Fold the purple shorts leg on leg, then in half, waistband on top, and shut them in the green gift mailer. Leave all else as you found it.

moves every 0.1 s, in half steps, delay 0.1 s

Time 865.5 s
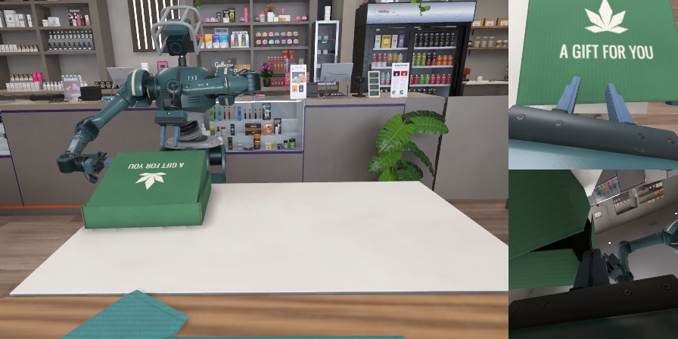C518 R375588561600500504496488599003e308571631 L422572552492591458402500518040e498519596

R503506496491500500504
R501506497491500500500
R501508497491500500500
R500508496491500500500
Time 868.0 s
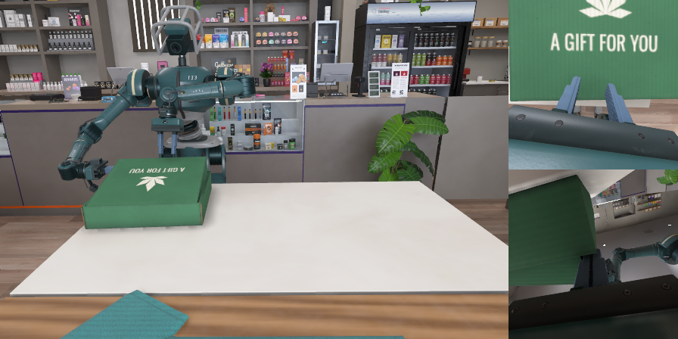C518 R375595560600500504496501600002e312574630 L419580554495596472402500518040e493522594

R499510503 L499514503
R499508503 L500514504504500498500
R501506502500498500500 L500514504504500498500
L499514503504500500500
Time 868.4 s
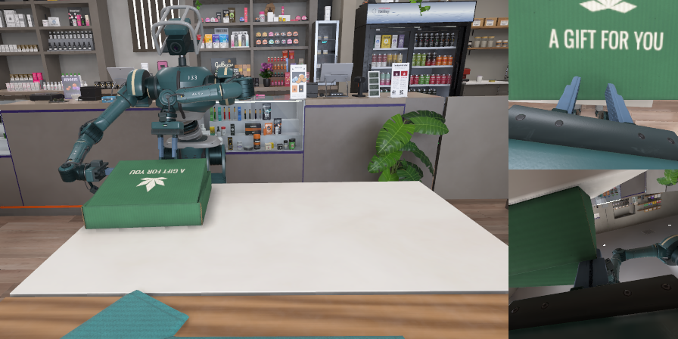C518 R375597561600500504496501600002e313574630 L419583555496597476401500517040e492524594

L498514501504500500500
L499514503504500500500
L501512502504500500500
hold
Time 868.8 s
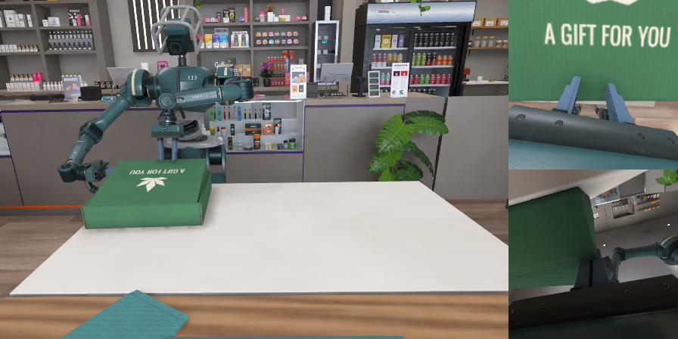C518 R375597561600500505495501600002e313574630 L419586556496598479401500517040e491526594

L500502500
hold
hold
R499502503500500500510
R500500504500500500507
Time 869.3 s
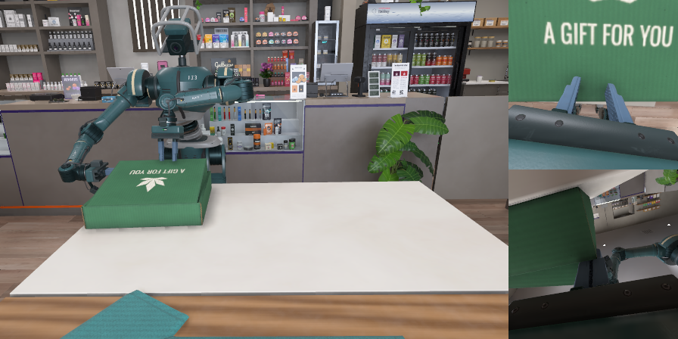C518 R375597561600500504496501600003e313574630 L419587555496598479401500517040e491526594

hold
R501498502
R501496502
R500496500
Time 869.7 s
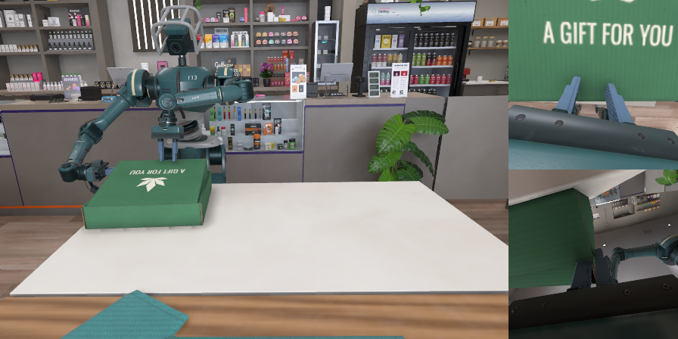C518 R376597562600500504496501600008e313574631 L419587555496598479401500517040e491526594

hold
hold
R497498499
R493498499
R484498499
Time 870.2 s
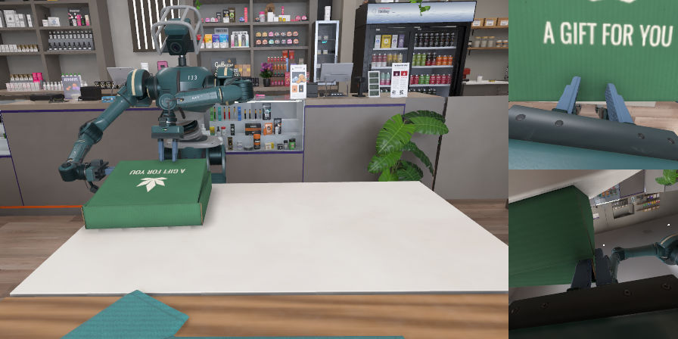C518 R375596562600500505495501600008e312574631 L419587555496598479401500517040e491526594

R479500500
R475500500
R470500500
R465500498
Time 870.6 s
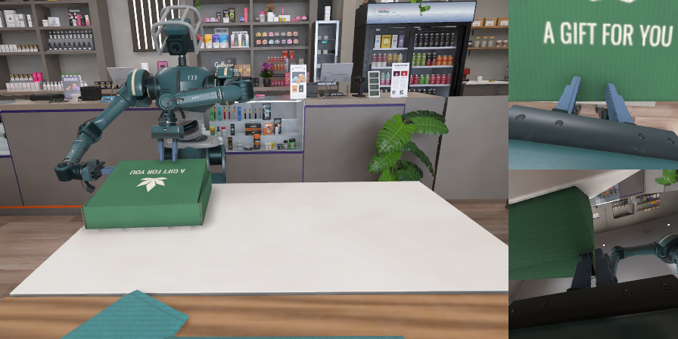C518 R371596561600500505495501600008e312573631 L419587555496598479401500517040e491526594

R463500499
R477500499
hold
hold
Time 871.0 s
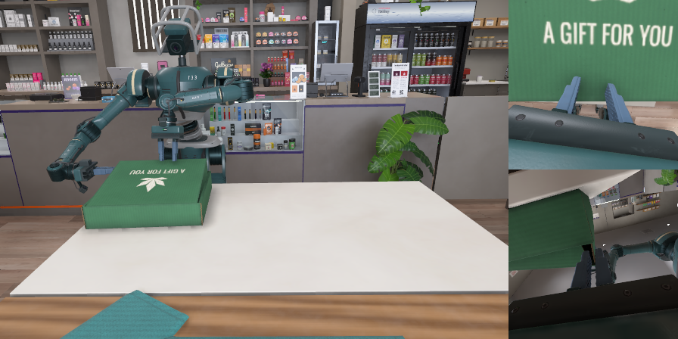C518 R364596561600500504496501600008e311572630 L419587555496598479401500517040e491526594

hold
L499508503
L499514503
L499518503
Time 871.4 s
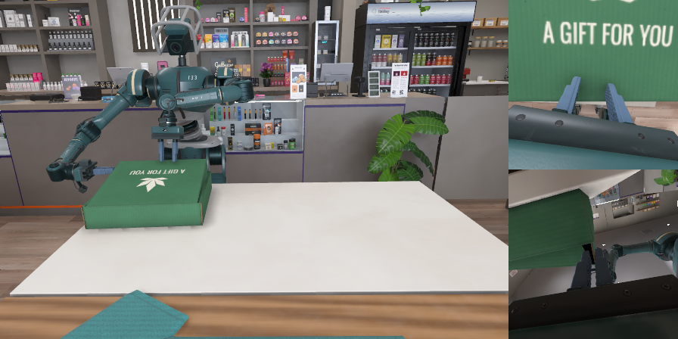C518 R364596561600500505495501600008e311572630 L419588556496598479401500517040e491526594

L499518503
L499516503
L499516503
L499516503
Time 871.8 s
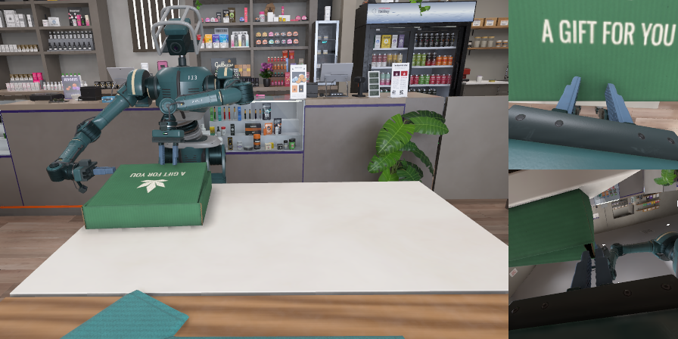C518 R364596561600500505495501600008e311572630 L419591556496598479401500517040e491528594

L501516502
L501516502
L501516502
L501514502
